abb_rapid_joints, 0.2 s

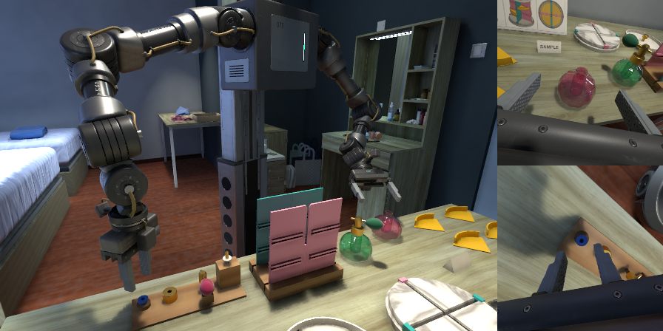R joints -13 76 -23 80 -53 -8 52, 254 -661 83, -1 0 -100, -46 89 0, 40. L joints 33 29 -102 91 35 -18 -135, 472 42 100, 69 -62 -37, -67 -75 0, 110. Torso joints 895. Base. Camera 749 -831 462, -68 68 -29, 71 70 -1
T_ROB_R: MoveAbsJ [-12.8,76.0,-22.8,80.3,-52.8,-7.9,51.8], vmax, fine, tool0;
T_ROB_R: g_MoveTo 40.0;
T_ROB_L: MoveAbsJ [32.8,29.4,-101.8,91.4,35.5,-18.2,-135.3], vmax, fine, tool0;
T_ROB_L: g_MoveTo 110.0;
Set_torso [894.8];
Set_base [0.0,0.0,0.0];

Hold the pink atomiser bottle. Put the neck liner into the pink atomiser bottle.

T_ROB_R: MoveAbsJ [-9.5,72.1,-24.6,75.5,-53.0,-9.2,47.8], vmax, fine, tool0;
T_ROB_L: MoveAbsJ [32.9,25.8,-101.0,84.9,33.8,-16.3,-132.9], vmax, fine, tool0;
